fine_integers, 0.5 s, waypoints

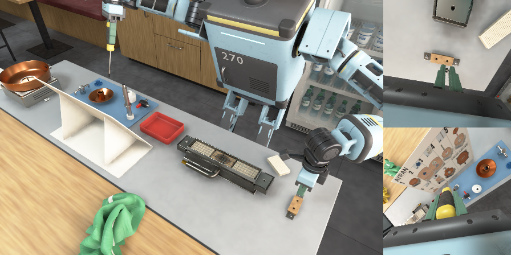R 394 -408 380, 33 1 -95, -46 -87 -17, 29. L 390 374 72, -1 -1 -100, -100 1 1, 10. Base. Camera 1006 387 802, -60 -43 -67, -57 82 -1
39413,-40774,38033,-29157,7539,-4838,2895,38996,37367,7156,21981,-22226,-29,966,0,0,0

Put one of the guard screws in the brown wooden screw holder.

39421,-40783,38081,-29158,7540,-4843,32,38945,37696,5595,22038,-22293,-34,23,-1,-1,0
